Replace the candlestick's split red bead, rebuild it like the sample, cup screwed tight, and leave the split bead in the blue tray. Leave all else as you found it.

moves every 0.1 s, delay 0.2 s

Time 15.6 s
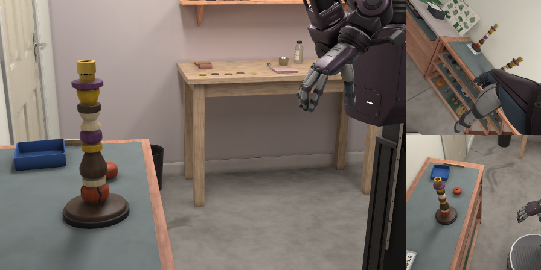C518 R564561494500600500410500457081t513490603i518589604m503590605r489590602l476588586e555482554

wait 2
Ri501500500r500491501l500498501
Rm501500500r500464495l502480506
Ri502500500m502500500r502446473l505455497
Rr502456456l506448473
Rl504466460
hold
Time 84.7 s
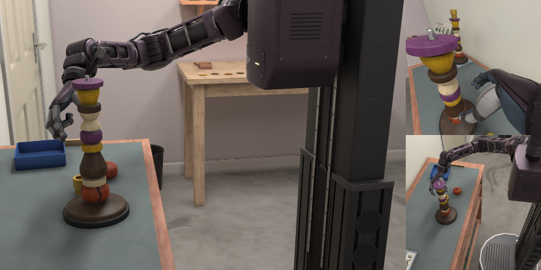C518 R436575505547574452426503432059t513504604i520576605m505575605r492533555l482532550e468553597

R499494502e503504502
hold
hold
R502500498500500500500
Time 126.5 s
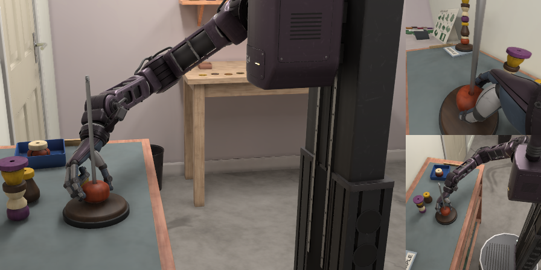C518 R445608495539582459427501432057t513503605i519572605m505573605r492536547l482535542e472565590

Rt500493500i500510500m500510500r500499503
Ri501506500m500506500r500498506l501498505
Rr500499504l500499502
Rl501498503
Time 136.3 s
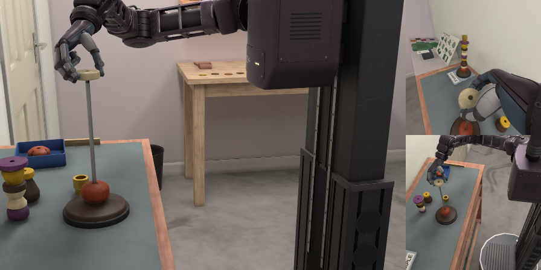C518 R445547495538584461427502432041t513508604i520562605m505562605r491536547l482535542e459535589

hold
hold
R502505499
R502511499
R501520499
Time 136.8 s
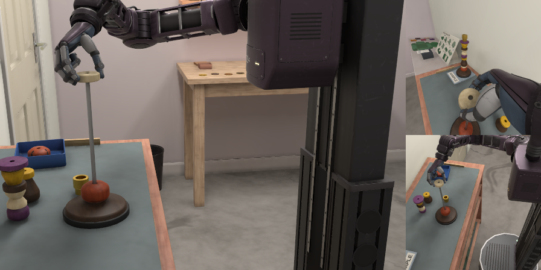C518 R445548495538584461427502432041t513508604i520562605m505562605r491536547l482535542e459536589

R501527499
R501536499
R502542499
R501546500
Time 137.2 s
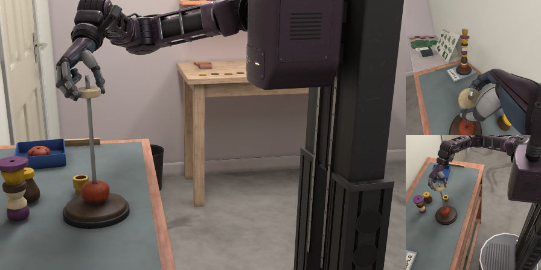C518 R445562494538584461427502432041t513508604i520562605m505562605r491536547l482535542e461542591

R501547500
R501547500
R502546499500500501500
R501545499
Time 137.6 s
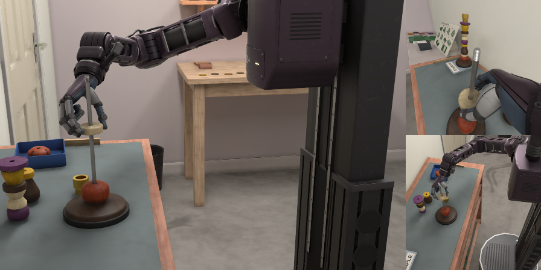C518 R445579495538584461427502432041t513508604i520562605m505562605r491536547l482535542e465551592

R501543499
R501535499
R502526499
R501517499
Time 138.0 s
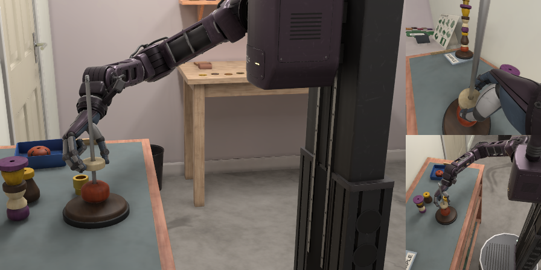C518 R445596495538584461427502432041t513508604i520562605m505563605r491536547l482535542e468559591

R501510500t501515499i499493499m500493498
Rt500505500i500497500m500498500
Rt500499500i500501500m500501500
Rt500497500i500503500m500503500
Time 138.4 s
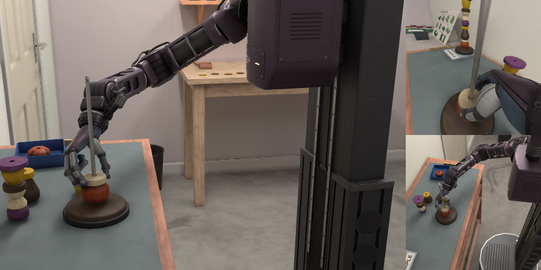C518 R445601495538584461427501432042t513508604i520563606m505563605r491536547l482535542e470561590

Rt500495500i500505500m500505500
Rt500489499i500516499m500516499r500499503l500499503
Rt500493500i500513500m500513500
Rt500498500i500508500m500508500r500498506l500498505
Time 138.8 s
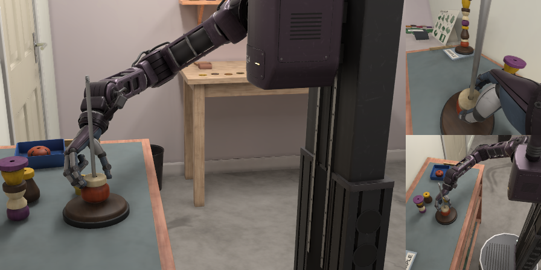C518 R445601495538584461427501432055t513502604i520569606m505570606r491536547l482535543e470561590

Rr500499503l500499502
Rt500503500
Rr500500502l501500501
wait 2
R498498502r500500502l500500501
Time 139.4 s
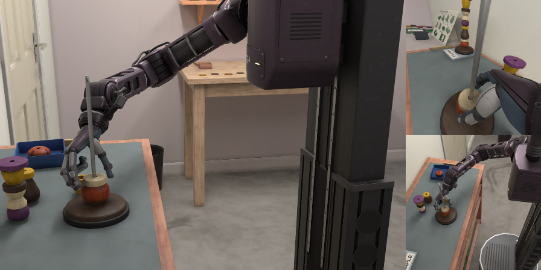C518 R445601495538584461427501432064t513501604i520577606m505578606r492534553l482533548e470561590

R494496506l500500501
R488493513l500500501
R483490518r500500501l500500502
R478484522499502500500
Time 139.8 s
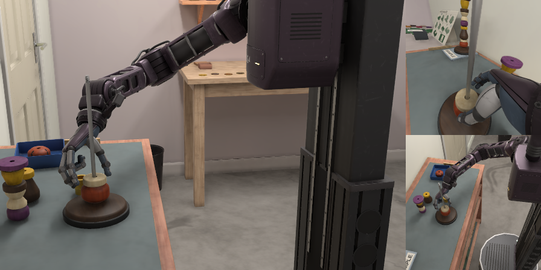C518 R442600497538584461427501432064t513501604i520577606m505578606r492534555l482533549e469559592

R475480523499504499500t500496501i500504500m500504500
R471474522497508499500
R468472519496513498500t500496500
R466479518495516498500
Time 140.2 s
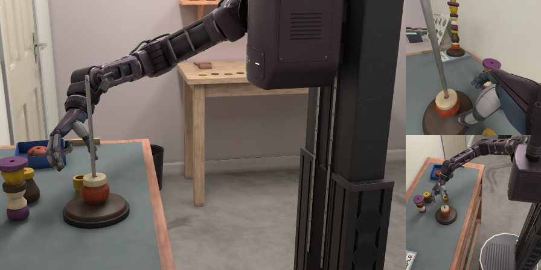C518 R430590508535582455421500438071t513497605i520581606m505581606r492534556l482533550e469554598

R466489517494517498500
R467504518494517498500
R469516517494517498500
R471528515495516498500
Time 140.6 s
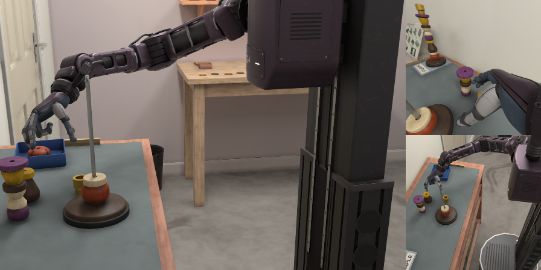C518 R417587514527577443410499456072t513496605i520581606m505582606r492534556l482533550e469552600

R474535513495515498500
R479535511496513499500
R485529508497510500500
R491519505498506500500
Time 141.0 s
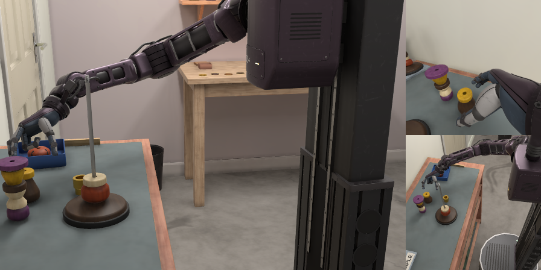C518 R404601520516572432403500477073t513496604i520581606m505582606r492534556l482533550e471559597

R495511502499504500500
R498505501
R500503500
hold
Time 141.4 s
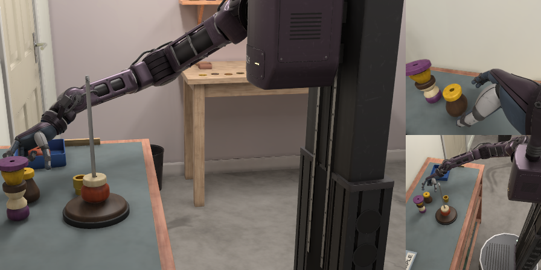C518 R402606521512571430402500482073t513496604i520581606m505582606r492534556l482533550e472561595

hold
hold
R502502496
R502505492
R503511486
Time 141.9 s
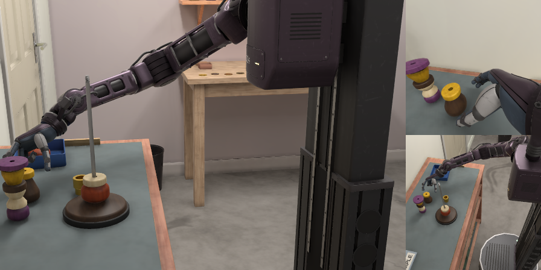C518 R402607520512571430402500482073t513496604i520581606m505582606r492534556l482533550e472562594

R504516482t500505500i500496500m500496500
R505518480
R504517482t500505500m500496500
R503512486t500505500i500497500m500495500
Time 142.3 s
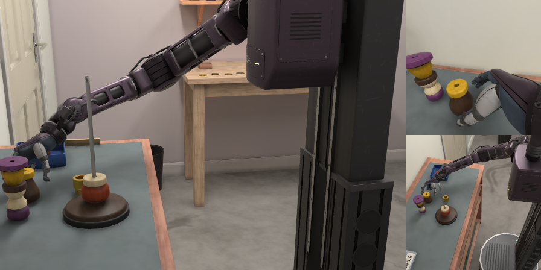C518 R403612514513571430402500482066t513500605i520578606m505579606r492534556l482533550e472565589

R502507491t500505500i500496500m500495500
R502503495t500505500m500495500
R501501497t500504500i500496500m500495500
R501500498t499500500i500496500m500495500
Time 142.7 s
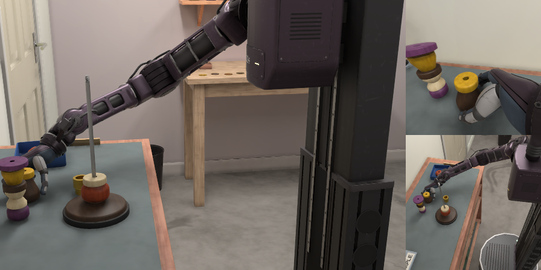C518 R404616510513571430402500482056t513505605i520574606m505573606r492534556l482533550e472567584

Rt500499500i500496500m500500499
Ri500496500
Ri500496500m500501500
Rt500505500i500499500m500497500
Rt500513500i499496500m500493500r500500498l501500498
Rt501520498i499493499m500490498
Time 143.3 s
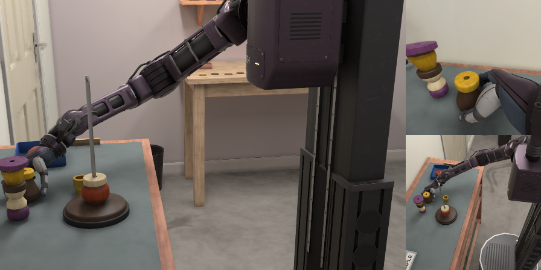C518 R404616510512571430402500482053t513505604i520570606m505571605r492534556l482533550e472567584

Ri499492499r500500497
Rt501519498i499490499m500490498l501500498
R501495499r500500498
R501488499r500500498l501500498
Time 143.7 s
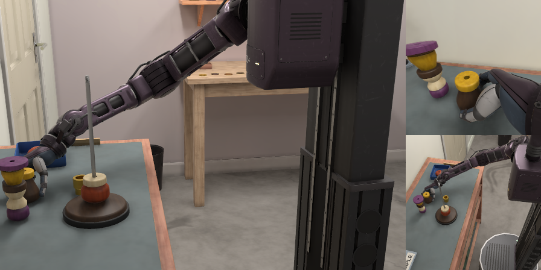C518 R404616510512571430402500482050t513507605i520570605m505570605r492534553l482533548e472567584

R503477499500499500500r500500498l500500498
R506468498500498500500
R512459495500495500500r500500498l500500498
R517451493500492500500
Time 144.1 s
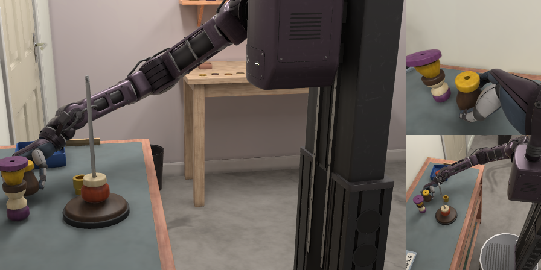C518 R405606509514571431402500480050t513507605i520570605m505570605r492534551l482533546e471564588

R521448492500490500500
R522446492500490500500r500501498l500501499
R522446491500489499500
R521446491500489499500
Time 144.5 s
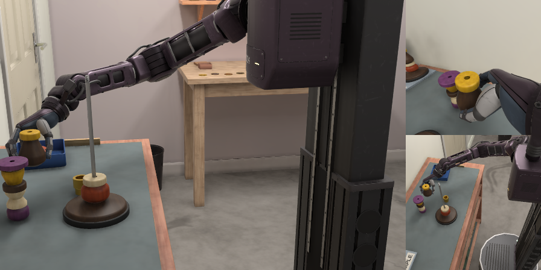C518 R413585507522571433405500468050t513507605i520570605m505570605r492534549l482533544e468556595

R521446490500489500500
R522445491500489500500
R522446491500489500500
R522446491499490500500
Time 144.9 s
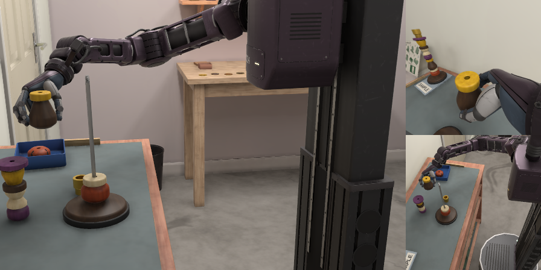C518 R421566504531571437410500455050t513507605i520570605m505570605r492535548l482534544e465547597

R523447490499489500500
R524451490500489500500
R528461488500489500500
R532475487500490499500
